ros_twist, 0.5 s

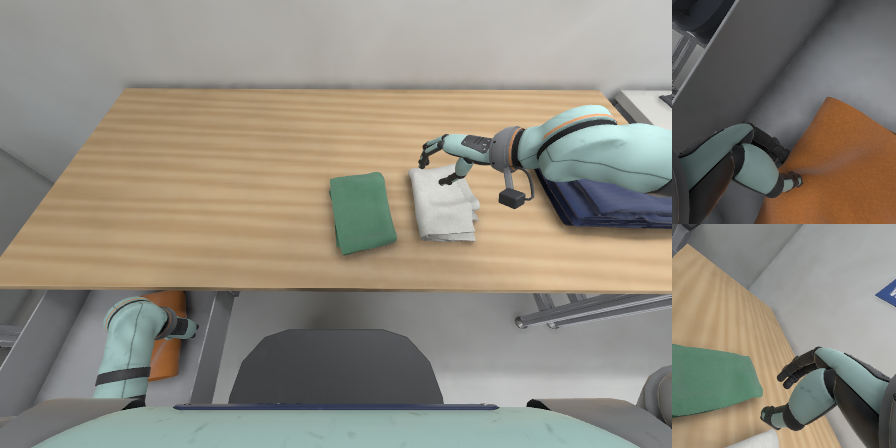R 454 -190 990, 18 18 -97, 68 69 25, 35, tips 13 15 104, 18 63 105, 4 63 105. L 206 404 671, 7 62 -78, -5 78 62, 7, tips 13 -26 105, 18 -45 105, 3 -47 104. Base. Head 0 53. Camera 129 0 1351, 50 0 -87, 0 -100 0

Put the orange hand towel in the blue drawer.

right_twist: {linear: {x: 0.000, y: 0.000, z: 0.000}, angular: {x: 0.00, y: 0.00, z: 0.00}}
right_gripper: {position: 0.035}
right_thumb: {thumb_x: 0.000, thumb_y: 0.000, thumb_z: 0.000}
right_index: {index_x: 0.000, index_y: 0.000, index_z: 0.000}
right_middle: {middle_x: 0.000, middle_y: 0.000, middle_z: 0.000}
left_twist: {linear: {x: 0.000, y: -0.011, z: -0.005}, angular: {x: -0.08, y: 0.00, z: -0.02}}
left_gripper: {position: 0.000}
left_thumb: {thumb_x: 0.000, thumb_y: 0.000, thumb_z: 0.000}
left_index: {index_x: 0.000, index_y: 0.000, index_z: 0.000}
left_middle: {middle_x: 0.000, middle_y: 0.000, middle_z: 0.000}
cmd_vel: {linear: {x: 0.000, y: 0.000}, angular: {z: 0.000}}
head: {pan: 0.00, tilt: 0.00}
